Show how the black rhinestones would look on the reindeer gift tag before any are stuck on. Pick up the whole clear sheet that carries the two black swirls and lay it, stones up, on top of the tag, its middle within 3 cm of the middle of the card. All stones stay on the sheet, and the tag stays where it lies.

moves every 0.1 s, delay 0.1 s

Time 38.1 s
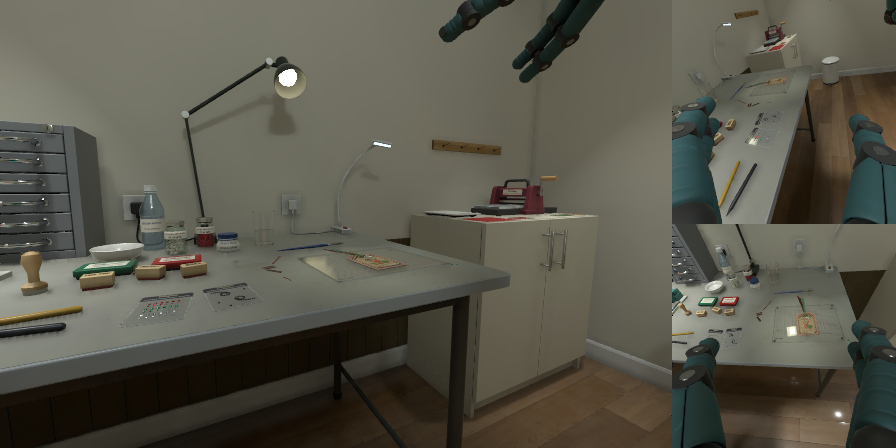C506 R544461338453546575586504551126t500425646i512574647m488574647e616494298 L415486289570520568562529427126t500575645i512426647m488426647e380529199

hold
R493506503500498498500
R482516508501494494500
R472525513502490491500
R466531515502488489500
R464535516502487488500
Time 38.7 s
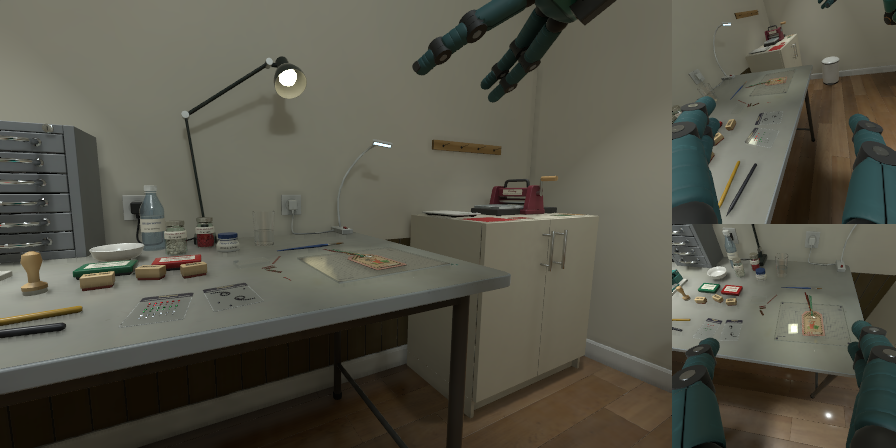C506 R533471342450551570578493562126t500425646i512574647m488574647e616494298 L415486290570520568562529427126t500575645i512426647m488426647e380529199

R464536516503486488500
R462536514503486489500
R461535511502487489500
R461534507502487489500e487476518
R462533504502488489500e476495526
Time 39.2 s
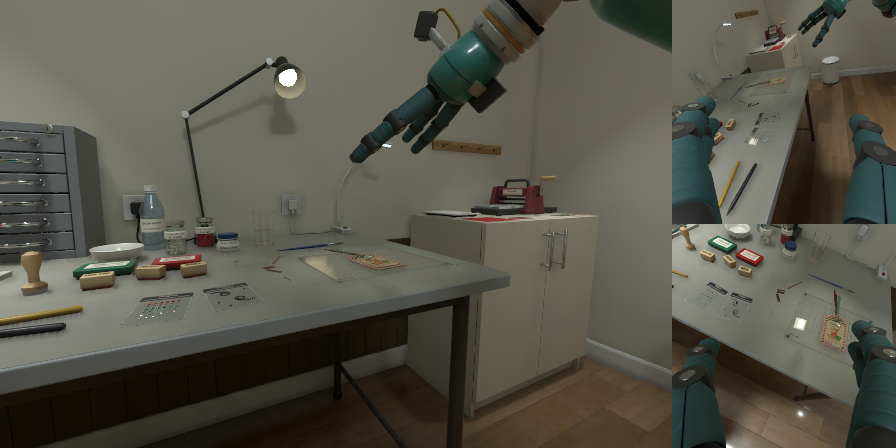C506 R512491349446560559557475578126t500425646i512574647m488574647e612484304 L415486289570520568562529427126t500575645i512426647m488426647e380529199

R464531501503488488500e471509529
R469528498503487487500
R472527496503487486500
R474527495503487486500
R473528494503487487500
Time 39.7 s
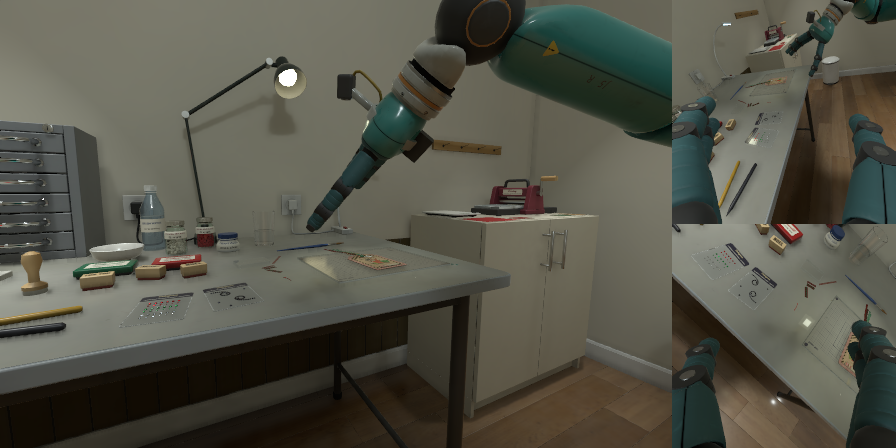C506 R494509347450571549526458587126t500425646i512574647m488574647e596490318 L415486290570520568562529427126t500575645i512426647m488426647e380529199

R473528494503488487500
R472527493503488486500
R471526492503488486500
R471526492504487486500e462508513
R472526492503487486500e463503512
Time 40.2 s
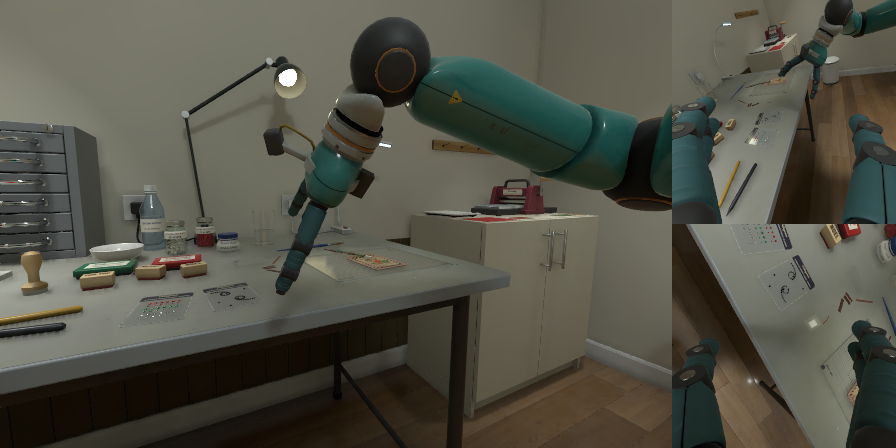C506 R480522343458579544496450587126t500425646i512574647m488574647e576496326 L415486290570520568562529427126t500575645i512426647m488426647e380529199

R472525493503488486500
R473525493503488486500
R474523494503488487500
R476522495503488487500
R479519497503490489500
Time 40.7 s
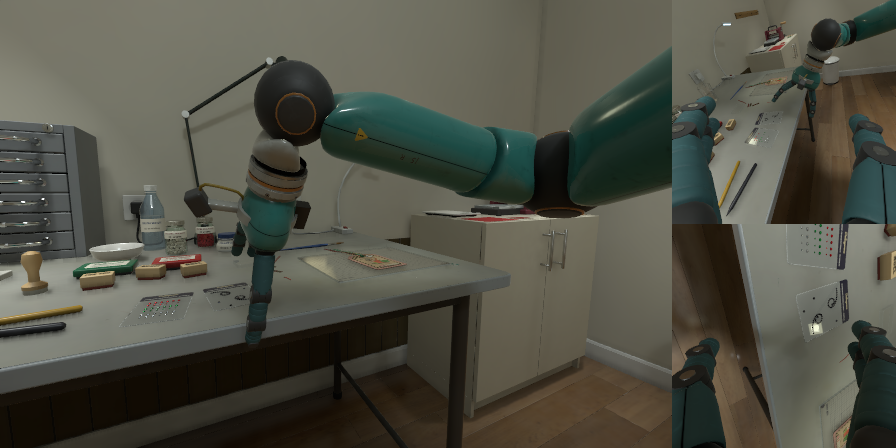C506 R466536340470587540463451579126t500425646i512574647m488574647e556498330 L415485290570520568562529427126t500575645i512426647m488426647e380529199

R483515498502492491500
R489509498501495494500
hold
hold
R500502501
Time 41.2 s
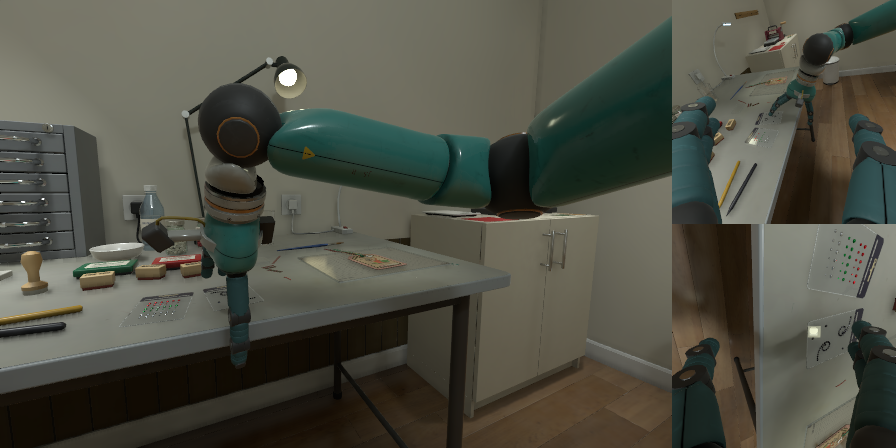C506 R461540339475588540452453574126t500425646i512574647m488574647e548499330 L415485290570520568562529427126t500575645i512426647m488426647e380529199

R499507506
R498513512500499500500
R498518515
R498520515
R498517510
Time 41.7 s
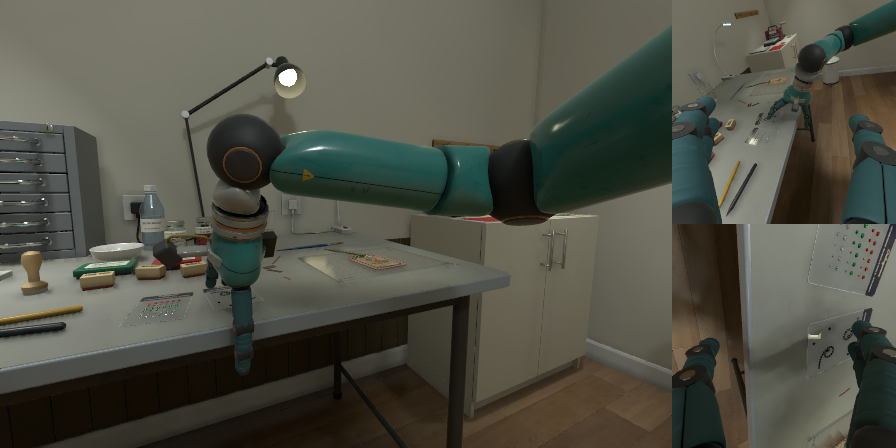C506 R460547345475588539452453574126t500425646i512574647m488574647e549501330 L415486290570520568562529427126t500575645i512426647m488426647e380529199

R499514505
R500511501
R500509500
R501506496500501500500
R502505493499502500500
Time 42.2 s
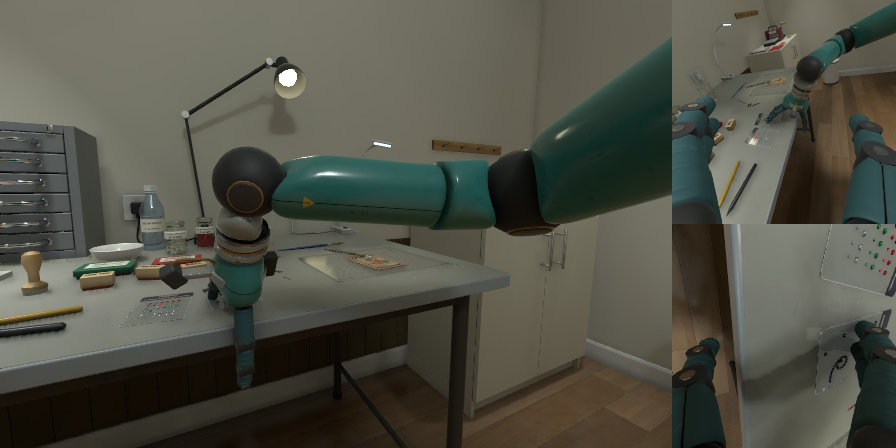C506 R460552346474588540453452574126t500425646i512577645m488577645e549503329 L415485290570520568562529427126t500575645i512426647m488426647e380529199

R504503487499503500500i500496502m500496502
R505503481499505499500i500495502m500495502
R506503478499507499500m500494503
R507502475499507499500i500493503m500493503
R508502474498507499500m500492503e495511495
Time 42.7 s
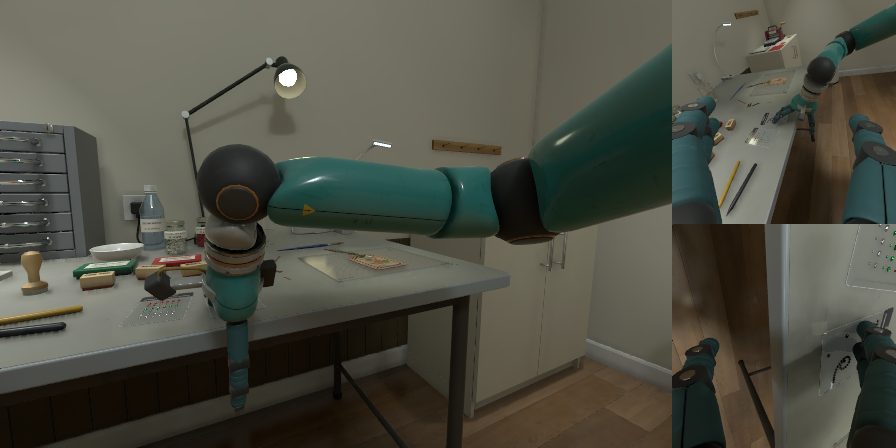C506 R462552336478588543460452578126t500425645i512577645m488578645e548506328 L415486290570520568562529427126t500575645i512426647m488426647e380529199

R507503474498507499500i500492503m500492503
R507503476499507499500m500492503
R506503479499506499500i500492503m500491503e492501499
R505504484498504499500m500491503e494495502
R504503490499503499500i500492503m500491503e496493503
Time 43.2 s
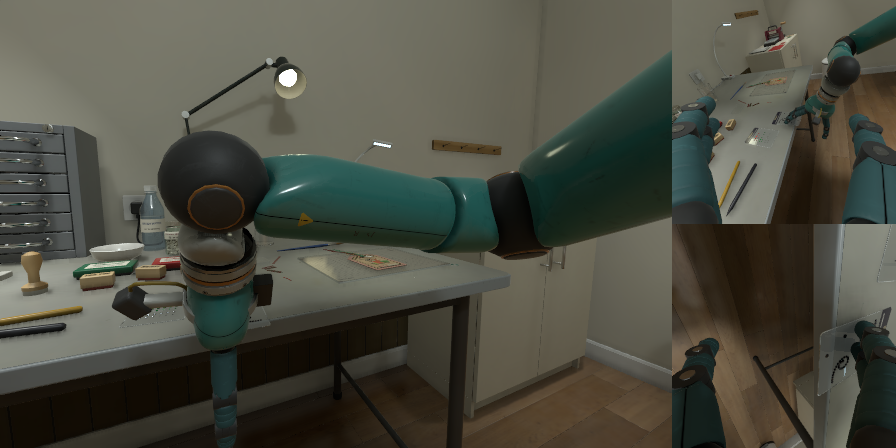C506 R465552325482587545469451582126t500425645i512576646m488576646e545508327 L415486290570520568562529427126t500575645i512426647m488426647e380529199

R505499497503502500500i500492503m500491503e500489505
R506495505508501502500t500504500i500491502m500490502e503483507
R508491510513500505500t500512500i500499500m500499500e507477509
R509489513516500506500t500512500i500504499m500504499e506475509
R509490513517500506500t500510500m500506499e503476507
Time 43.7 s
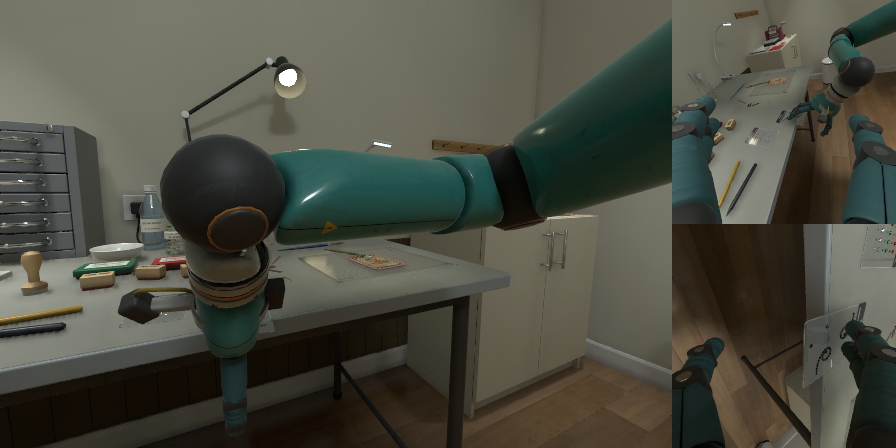C506 R469549329477576561474435571118t500435646i512571648m488570647e547499330 L415486289570520568562529427126t500575645i512426647m488426647e380529199

R508493512516500506500t500507499i500503499e501478506
R507495510514500505500t500506500e497482504
R505498507511500504500t500505500e492483503
R502499504t500504500e493488502
Rt500503500e497494501
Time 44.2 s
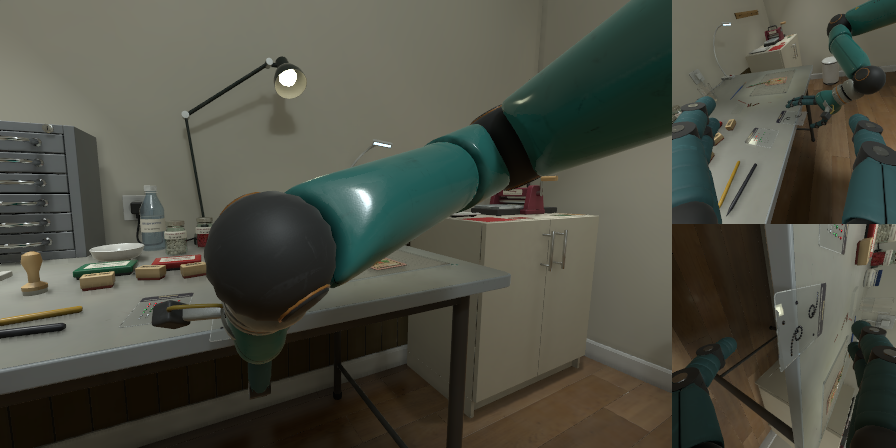C506 R472546334472558577480418554112t500445646i512573647m488574647e545489332 L415486290570520568562529427126t500575645i512426647m488426647e380529199

R500500500500501500500t500502500
R500500500t500502500
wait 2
Rt500493501i500497501m500497501
Rt500504502i500489504m500489504
Rt500497500i500495500m500495500
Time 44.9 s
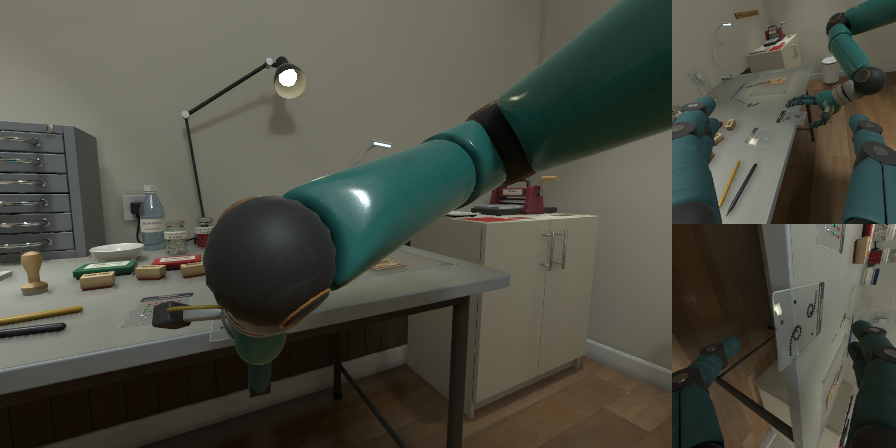C506 R472546334472557577481418554111t500444646i512572647m488572647e544489332 L415486290570520568562529427126t500575645i512426647m488426647e380529199

Rt500503499i500491499m500491499
Ri500494498
Ri500492498m500492498
Rt500502499i500490499m500491499
Rt500503500i500489500m500490500
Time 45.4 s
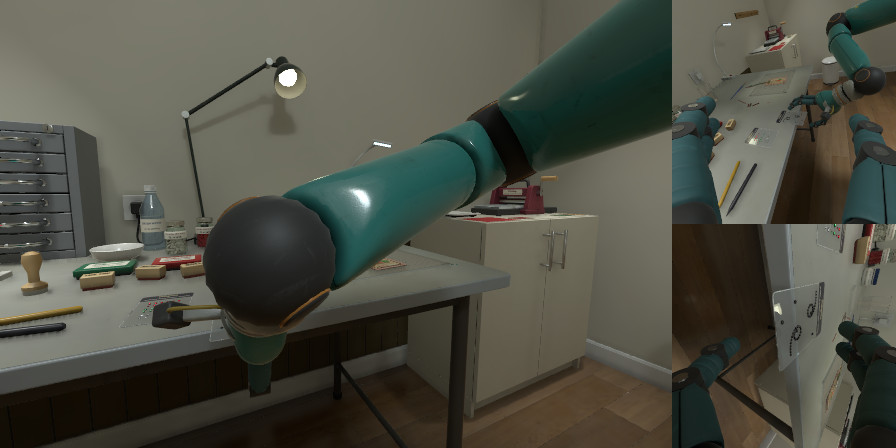C506 R472546334472557577481418554094t500447646i512558647m488558647e544489332 L415486290570520568562529427126t500575645i512426647m488426647e380529199

Rt500504500i500488500m500488500
Rt500505500i500488500m500488500
Rt500506500i500488500m500489500
Rt500506500i500488500m500488500
Rt500507500i500488500m500488500
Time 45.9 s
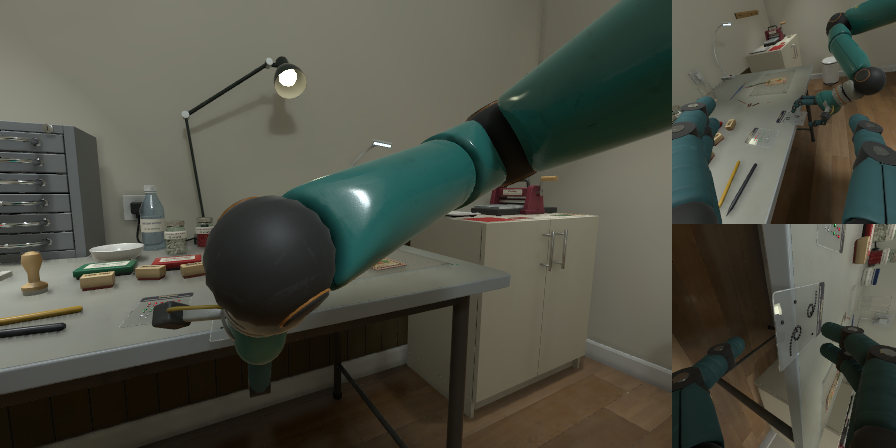C506 R472546334472557577481418554071t500454646i512541647m488542647e544489332 L415486290570520568562529427126t500575645i512426647m488426647e380529199

Rt500507500i500488500m500488500
Rt500509500i500488500m500488500
Rt500512500i500488500m500488500
Rt500512500i500490500m500489500
Rt500512500i500495500m500494500
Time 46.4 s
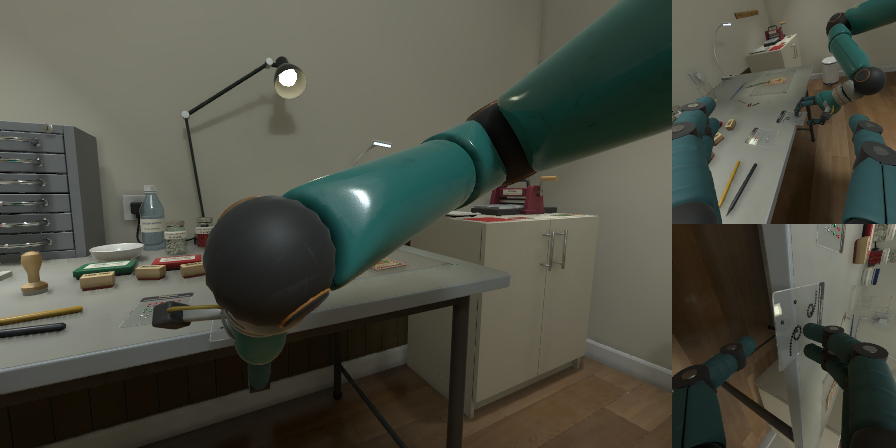C506 R472546334472557577481418554040t500467646i512523647m488524647e544489332 L415486290570520568562529427126t500575645i512426647m488426647e380529199

Rt500512500i500496500m500496500
Rt500512497i500490497m500490497
Rt500502500i500499500m500498500
R501499500t500501500
R502498501t500499501i500501501m500501501e500493501
